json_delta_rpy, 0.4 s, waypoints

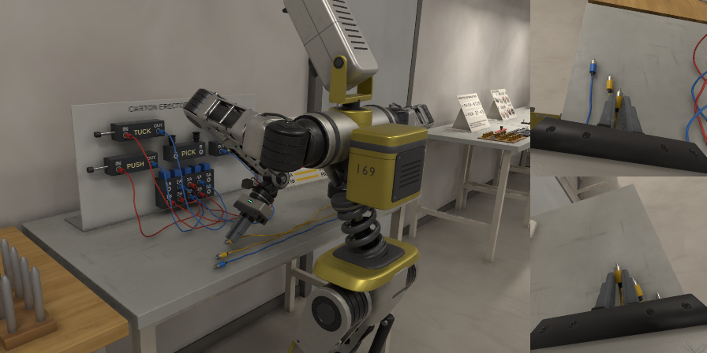R 302 -496 45, 0 -70 -71, -100 2 -1, 13. L 293 148 43, 11 69 -71, 99 -17 -1, 12. Base. Camera -539 887 526, 67 -69 -27, -72 -70 2

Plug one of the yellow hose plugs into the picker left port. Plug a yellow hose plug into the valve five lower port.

{"right": {"position": {"x": 62.0, "y": 87.4, "z": 33.0}, "rotation": {"roll": 0.1, "pitch": -4.0, "yaw": 24.8}, "grip": 0.00}, "left": {"position": {"x": 31.4, "y": -19.1, "z": 101.8}, "rotation": {"roll": -8.6, "pitch": 4.2, "yaw": -10.9}, "grip": 0.00}, "base": {"forward": 0.1, "left": 0.0, "turn_left": 0.0}}
